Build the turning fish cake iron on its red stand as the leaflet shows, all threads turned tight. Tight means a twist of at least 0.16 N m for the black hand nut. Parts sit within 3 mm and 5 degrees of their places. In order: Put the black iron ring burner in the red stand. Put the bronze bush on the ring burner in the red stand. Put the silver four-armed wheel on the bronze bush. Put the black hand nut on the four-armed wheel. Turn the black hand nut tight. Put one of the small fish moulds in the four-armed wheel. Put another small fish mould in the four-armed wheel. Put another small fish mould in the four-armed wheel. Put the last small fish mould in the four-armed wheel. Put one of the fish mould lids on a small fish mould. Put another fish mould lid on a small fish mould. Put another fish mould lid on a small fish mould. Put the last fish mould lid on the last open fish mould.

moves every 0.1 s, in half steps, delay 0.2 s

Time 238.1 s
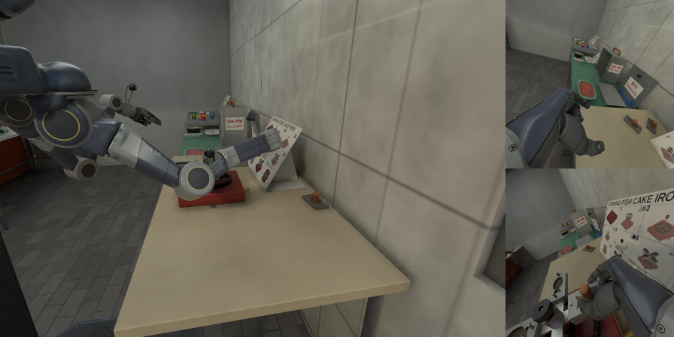C519 R485565495421550535539499592022t515521624i515573625m506543573r490540562l479539557e462561401 L383547566577558527533500406048t514496624i515410626m506456574r490460566l479461559e331581484

R572500448499534498500r500501501
R573506447499534498500r500501501e499508459
R575510446499534498500r500501501
R576516443499536498500
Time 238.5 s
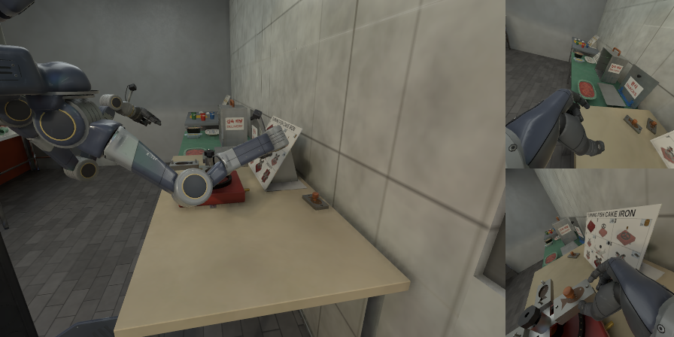C519 R498563487430552550558499582025t515519624i515575625m506543574r490539565l479539559e462563393 L383547565577558527533500406048t514496624i515410626m506456574r490460566l479461559e331581484

R576520443499538498500r500500501
R577522445497538499500
R577526445496536498500
R577530445496536498500e494504478
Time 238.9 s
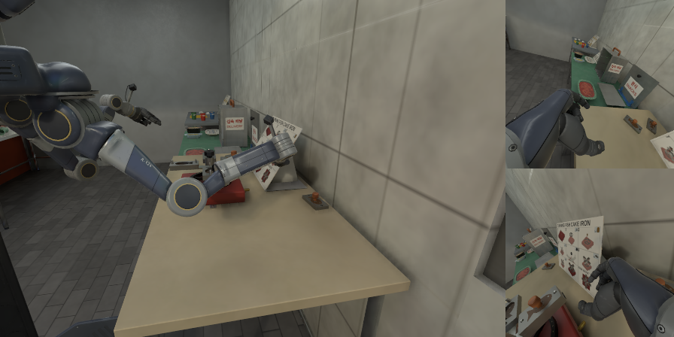C519 R516567475447553566578499563025t515519624i515575625m506543574r490540566l479539559e460565385 L384547565577558527533500406048t514496624i515410626m506456574r490460566l479461559e331581485

R577532445499538498500e495504480
R575536446499538498500
R573538447497536499500
R573540450497536499500
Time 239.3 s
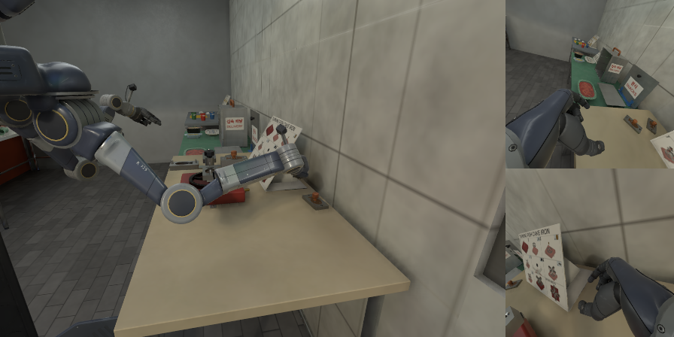C519 R535574464467555577592499539025t515519624i515575625m506543574r490540566l479539559e459566381 L384547565577558527533500406048t514496624i515410626m506456574r490460566l479461559e331581485

R571538451497536499500
R562536456497532499500
R546524468497524499500
R527514482499516498500
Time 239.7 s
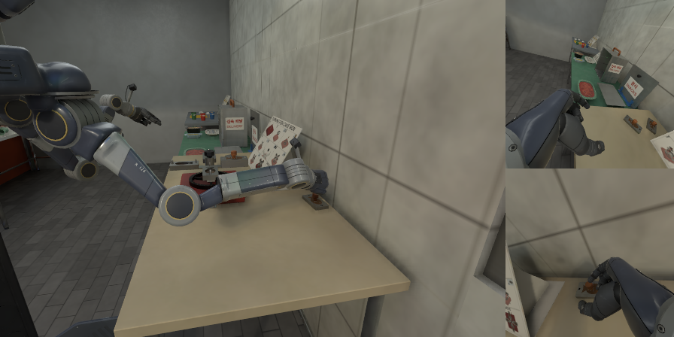C519 R552583453489556582599500513025t515519624i515575625m506543574r490540566l479539559e459567380 L384547565577558527533500406048t514496624i515410626m506456574r490460566l479461559e331581485

R510506494
R500504500
hold
R497498499
